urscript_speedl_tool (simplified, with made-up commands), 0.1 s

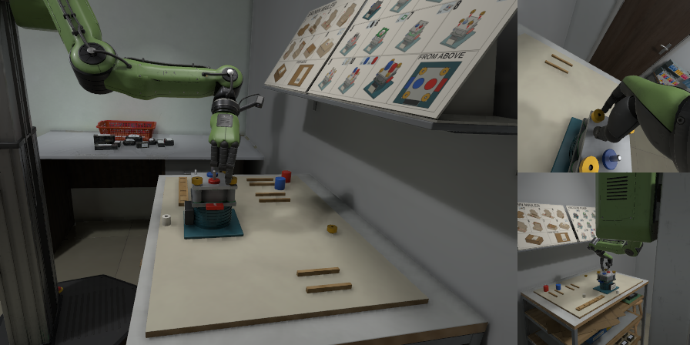R -52 225 683, 1 100 -1, 4 -1 -100, 17, tips 15 24 124, 15 69 125, 6 43 74, -10 40 66. Base. Camera 1193, 2 30 95, 100 -7 0

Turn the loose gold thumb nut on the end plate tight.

speedl(in_tool([0.005, 0.000, 0.005, 0.00, 0.00, 0.00]), a=5)
rq_move(209)
set_thumb([0.000, 0.000, 0.000])
set_index([0.000, 0.000, 0.000])
set_middle([0.000, 0.000, 0.000])
set_ring([0.000, 0.000, 0.000])
set_base([0.000, 0.000, 0.00])
